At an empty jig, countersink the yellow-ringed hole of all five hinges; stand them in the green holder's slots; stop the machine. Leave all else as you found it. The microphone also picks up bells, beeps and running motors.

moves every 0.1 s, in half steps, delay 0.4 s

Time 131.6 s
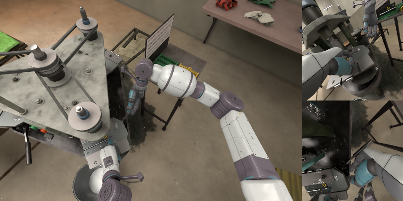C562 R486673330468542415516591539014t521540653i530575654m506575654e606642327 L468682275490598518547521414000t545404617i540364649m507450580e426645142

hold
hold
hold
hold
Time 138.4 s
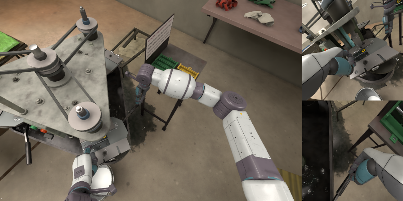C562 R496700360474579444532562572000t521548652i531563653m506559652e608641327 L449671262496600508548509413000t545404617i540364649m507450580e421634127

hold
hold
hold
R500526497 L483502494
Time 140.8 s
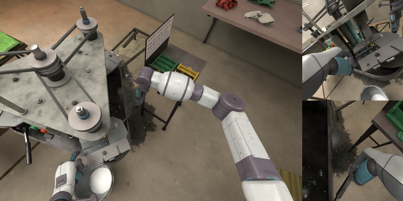C562 R496706360474579445532561572000t520547652i531560652m506557651e608643326 L436671255496600508548509413000t545404617i540364649m507450580e421632116

R501452496t499502499
R501436496
R497436491i500504501e500476506 L499502501
R494436489i499502501e499476507 L493516513503500500500
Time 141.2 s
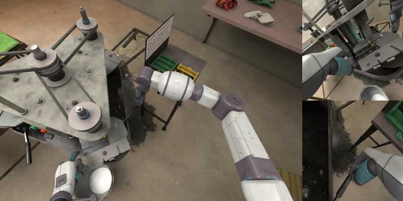C562 R496703360475579444532561572000t520548652i531563653m506560652e608642327 L435672256496600508548509413000t545404617i540364649m507450580e421632116

R493440487i499500500 L490528521506500503500
R494466489i499499500 L494526517
L497510508
Rt500508498i499494499m500498500
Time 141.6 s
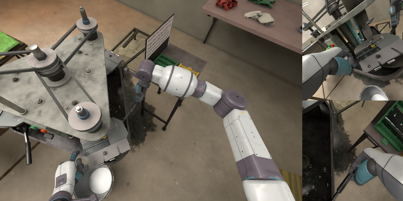C562 R496688359474579445533561572000t521549652i531567654m506559651e608637328 L435672256495600509548510413000t545404617i540364649m507450580e421633116

Rt501516495i499490497m500496499
Rt502518494i499489496m500495498
Rt501510496i500494497m500497498
R500500500t500501499i500499499m500500499
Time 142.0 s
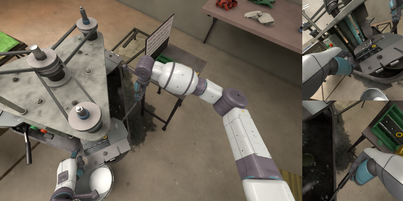C562 R495684358475579444532562572000t520550651i530566654m506563654e608636328 L434675259494599510548512413000t545404617i540364649m507450580e422635117

Rt500497500i500501500m500501500
hold
hold
Rm501500500
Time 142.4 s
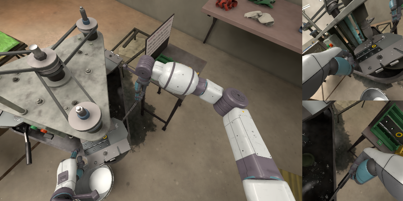C562 R495684358475579444532562572000t520553651i531565654m505562653e608636328 L434675259494599511548512413000t545404617i540364649m507450580e422635117

Rt500502500i500499500m501499500
Rt501510497i500494498m501497499
Rt500507498i500496498m500498499
Rt500500501i499500500m499500500
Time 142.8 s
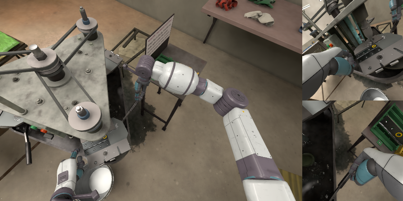C562 R495684358475579444532562572000t519550651i530566654m506563654e608636328 L434675259494599511548512413000t545404617i540364649m507450580e422635117

R499498496497500500500t500498501i500501501m500501500 L500506500
R496494484490498504500t500494501i500505501m500505500 L500518500
R495490469482496507500t499488501i500509501m500509501 L503528500
R492486455473496510500t500487501i500510500m500512500 L508526503
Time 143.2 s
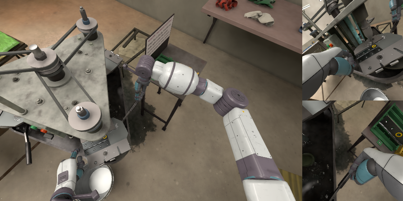C562 R495684358475579444532562572000t519552651i530565654m506563654e608636328 L434675259494599511548512413000t545404617i540364649m507450580e422635117

R492482446467496512500 L518516507
R492484443463496514500t501496500m500505500 L532506516e501504521
R495490443462494515500t501500500 L545502523e501504533
R498496446462494515500 L555500527501500501500e503506542
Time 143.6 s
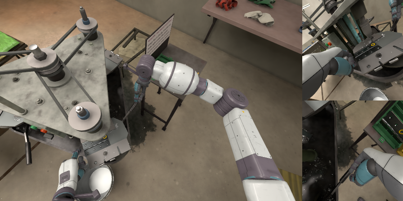C562 R494682352473571435528571565010t519541653i530573655m506571654e608637328 L435679259494599511548512413000t545404617i540364649m507450580e422638117

R502506448462494515500 L562502529e504512547
R506510452462494515500t501501500 L563500530e505512551
R509516455462494515500 L563500530e507510555
R509520458462496515500t501501500i499500500 L563500530e507510555
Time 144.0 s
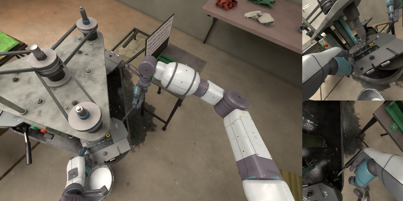C562 R493679339469549419519587545018t520538653i530576655m506576654e610640327 L443680263494599511548512413000t545404617i540364649m507450580e423639123

R510522459463496514500 L563500530e510510555
R510522465467496512500 L561500530e511510557
R509516472473496510500 L555500527e511508551
R506514477480496506500 L544500522
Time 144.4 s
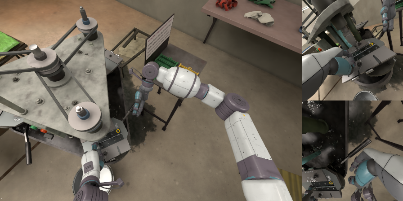C562 R494680329469523408508597522017t521539653i530576655m506576654e614645325 L456680269494599511548513413000t545404617i540364649m507450580e424641134

R503508486487498504500 L528500514
R501504493 L514500506
hold
hold
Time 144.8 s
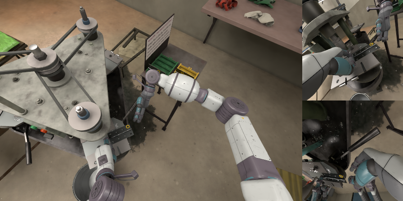C562 R496683322470502405501600502017t521539653i529576655m506576654e615650323 L467680275494599511548513413000t545404617i540364649m507450580e426643144

hold
hold
hold
hold
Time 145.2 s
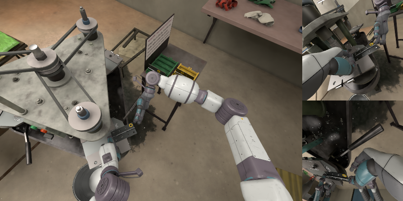C562 R496683322470500405500600500017t521539653i529576655m506576654e616651323 L469680275494599511548513413000t545404617i540364649m507450580e426643146

hold
hold
hold
hold
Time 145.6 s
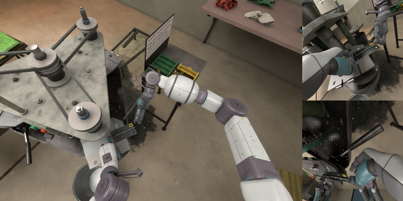C562 R496683322470500405500600500017t521539653i529576655m506576654e616651323 L469680275494599511548513413000t545404617i540364649m507450580e426643146

hold
hold
hold
hold
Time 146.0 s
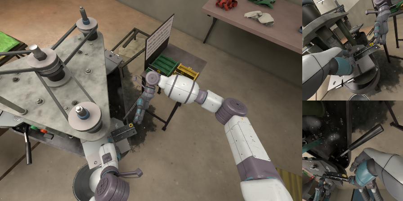C562 R496683322470500405500600500017t521539653i529576655m506576654e616651323 L469680275494599511548513413000t545404617i540364649m507450580e426643146

hold
hold
hold
R489502489499498501500 L497498497
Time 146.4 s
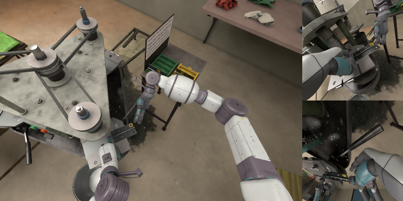C562 R496683322470500405500600500017t521539653i529576655m506576654e616651323 L469680275494599511548513413000t545404617i540364649m507450580e426643146

R476502476496496501500 L494496494
R468502470496494501500 L499484487497500497500
R469502471496496501500 L507472479493498496500
R472502474496496501500 L514462472487494493500
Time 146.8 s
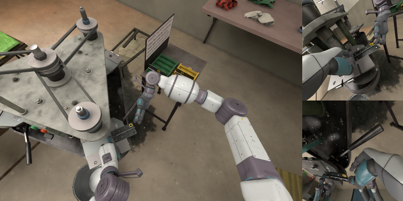C562 R496683321471500404500600500017t521539653i529576655m506576654e615651322 L468680275494599511548513413000t545404617i540364649m507450580e426643145

R476502476496496501500 L517458472485488490500e494464520
R483500486 L514460475482480487500
L513464476482478487500
L511470480483480489500
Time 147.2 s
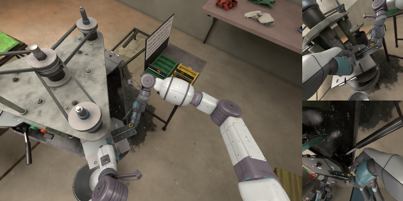C562 R489684315474497404499600497017t521539653i529576655m506576654e609655322 L469675271497600507550508414000t545404617i540364649m507450580e425641145

L510474485485482490500
L506480489487486493500
L504486493493490496500
L503494497496496499500
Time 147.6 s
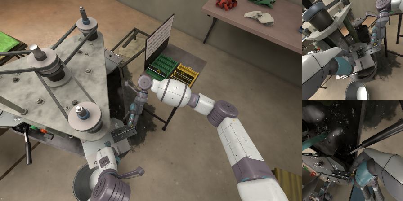C562 R487684313475496403499600496017t521539653i529576655m506576654e607656322 L473668265505600496561494421000t545404617i540364649m507450580e425635150

hold
L500500500
hold
hold
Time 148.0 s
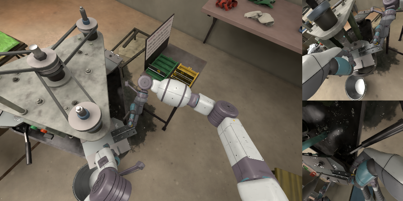C562 R487684313475496403499600496017t521539653i529576655m506576654e607656322 L474665263509599491566487426000t545404617i540364649m507450580e425633153

hold
hold
hold
hold
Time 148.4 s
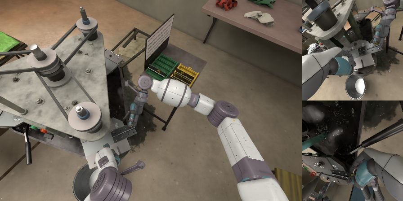C562 R487684313475496403499600496017t521539653i529576655m506576654e607656322 L474665263509599490566486426000t545404617i540364649m507450580e425633153

hold
hold
hold
hold
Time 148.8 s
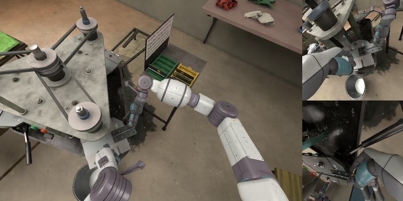C562 R487684313475496403499600496017t521539653i529576655m506576654e607656322 L474665263509599490566486426000t545404617i540364649m507450580e425633153

hold
Rt501501500i500498500m500498500
Rt501503500i500495500m500495500
hold
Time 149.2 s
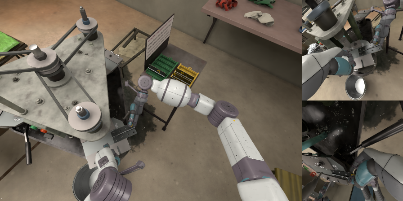C562 R487684313475496403499600496017t521539653i529576655m506576654e607656322 L474665263509599490566486426000t545404617i540364649m507450580e425633153

Rt500503501i500495500m500495500
Rt500503501i500495500m500495500
Rt500503500i500495500m500495500
Rt500505500i500494500m500495500
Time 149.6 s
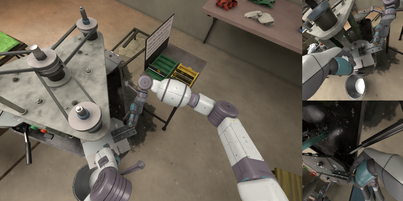C562 R487684313475496403499600496010t522542653i529573655m506573654e607656322 L474665263509599490566486426000t545404617i540364649m507450580e425633153

Rt500506500m500496500
Rt500503499i500498499m500500499
Rt501509496i500495497m500499498
Rt502516493i500491495m500496497
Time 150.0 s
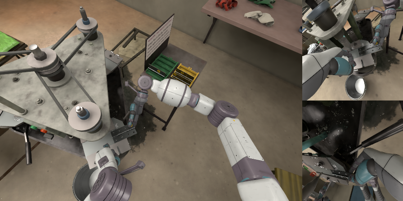C562 R487683313475496403499600496002t522544653i529567655m506567655e607656322 L474665263509599490566486426000t545404617i540364649m507450580e425633153

Rt502519493i500489495m501495497
Rt502517494m501495498
hold
hold
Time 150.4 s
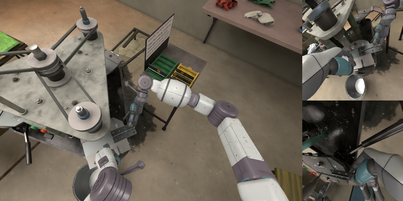C562 R487683313475496403499600496000t522547652i530565654m506566653e607656322 L474665263509599490566486426000t545404617i540364649m507450580e425633153

hold
R503496500
R510480504
R523462509506502500500e530466510
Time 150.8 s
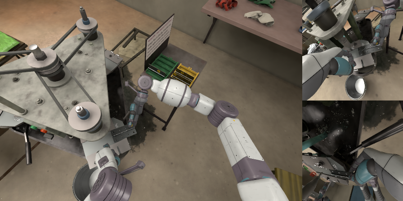C562 R487683313475496403499600496000t522548652i530564654m506566654e607656322 L474665263509599490566486426000t545404617i540364649m507450580e425633153

R541448513516508499500
R556442515525512497500
R566440516531516497500
R566440519534518500500
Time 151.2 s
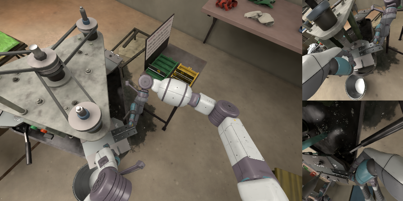C562 R489680314474497403499600497000t522548652i530565654m506565653e610654322 L474665263509599490566486426000t545404617i540364649m507450580e425633153

R562446523535518499500
R556448529534518497500
R549452536534516497500
R544454541534516497500
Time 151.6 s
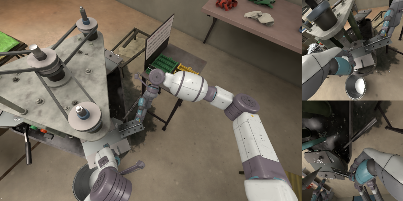C562 R501669318465517408501598518000t522548652i530565654m506565653e629636324 L474665263509599490566486426000t545404617i540364649m507450580e425633153

R539456548534518497500
R534460554534518497500
R528462560535518499500
R525464562535518499500
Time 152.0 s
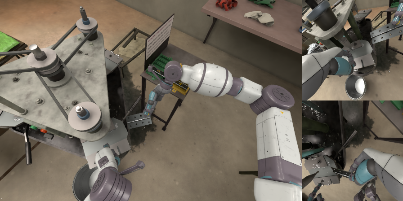C562 R511660325455539420506591541000t522548652i530565654m506565653e644614321 L474665263509599490566486426000t545404617i540364649m507450580e425633153

R525464565535518499500
R524466564534518497500e521454482
R522466565534518497500
R521468567535520499500
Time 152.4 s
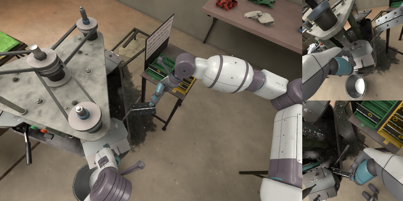C562 R517653338447557438513578561000t522548652i530565654m506565653e652598317 L474665263509599490566486426000t545404617i540364649m507450580e425633153

R521468567535520499500
R521468564535518499500
R521468564537518497500m500495497
R522470565537518497500
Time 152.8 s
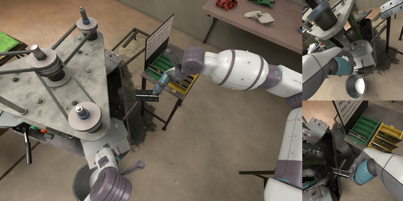C562 R521647353441571460523561576000t522548652i530565654m506565653e656589314 L474665263509599490566486426000t545404617i540364649m507450580e425633153

R525474568535520499500
R529480572535520499500
R535486575535518499500e506486492
R540492581537518497500
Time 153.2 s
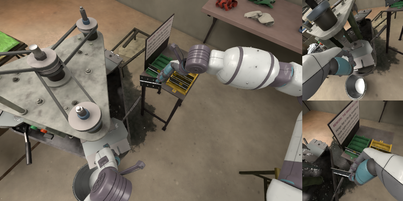C562 R525641367439578487533540585000t522548652i530565654m506565653e658582311 L474665263509599490566486426000t545404617i540364649m507450580e425633153

R549498587535520499500
R550508585533518499500
R546528575527516499500
R536544560521512499500
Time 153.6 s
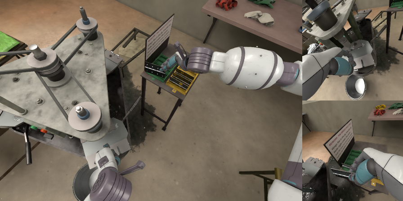C562 R532637383440579513544519588000t522548652i530565654m506565653e659578309 L474665263509599490566486426000t545404617i540364649m507450580e425633153

R522550537
R513542518
R506524506
hold
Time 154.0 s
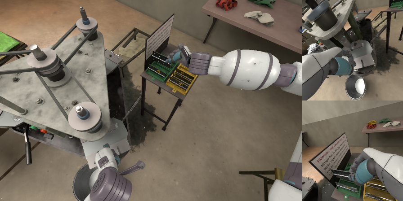C562 R541641399443575534553502585000t522548652i530565654m506565653e659578309 L474665263509599490566487426000t545404617i540364649m507450580e425633153

hold
hold
hold
hold
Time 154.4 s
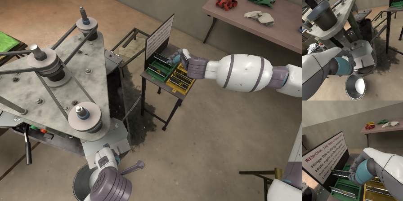C562 R543647402443574535553500584000t522548652i530565654m506565653e658580310 L474665263509599490566486426000t545404617i540364649m507450580e425633153

hold
hold
hold
hold
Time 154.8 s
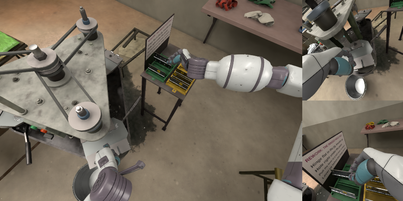C562 R543647402444575536554500584000t522548652i530565654m506565653e658580310 L474665263509599490566486426000t545404617i540364649m507450580e425633153

hold
hold
hold
hold
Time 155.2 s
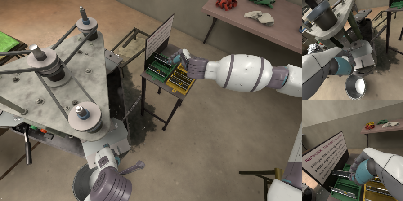C562 R543647402444575536554500584000t522548652i530565654m506565653e658580310 L474665263509599490566486426000t545404617i540364649m507450580e425633153

hold
hold
R491522503503500494500
R486544506504502490500
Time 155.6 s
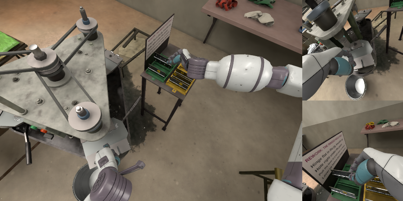C562 R543647402444575536554500584000t522548652i530565654m506565653e658580310 L474665263509599490566486426000t545404617i540364649m507450580e425633153

R487556504
R493546501
R499524499
hold
